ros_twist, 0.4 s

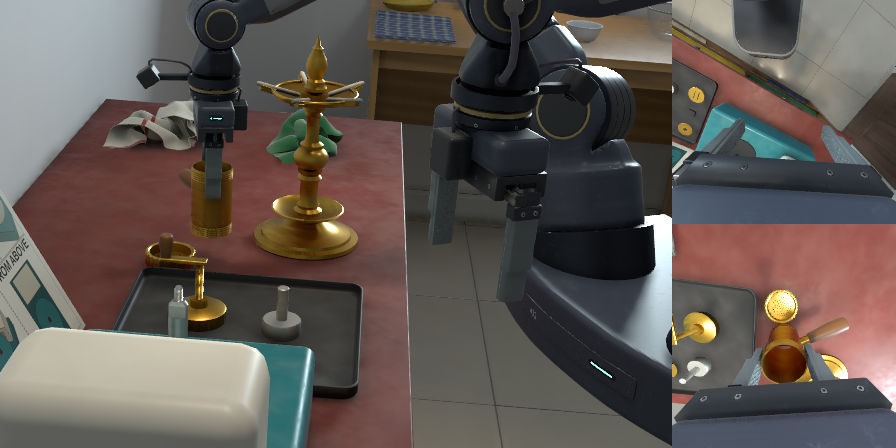R 449 -480 123, 0 0 -100, -23 -97 0, 57. L 417 156 281, 0 0 -100, 0 100 0, 110. Base. Camera 892 903 656, -39 -84 -37, -92 39 7

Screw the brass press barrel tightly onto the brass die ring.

right_twist: {linear: {x: 0.070, y: -0.016, z: -0.011}, angular: {x: 0.00, y: 0.00, z: 0.00}}
right_gripper: {position: 0.047}
left_twist: {linear: {x: 0.000, y: 0.000, z: 0.000}, angular: {x: 0.00, y: 0.00, z: 0.00}}
left_gripper: {position: 0.110}
cmd_vel: {linear: {x: 0.000, y: 0.000}, angular: {z: 0.000}}
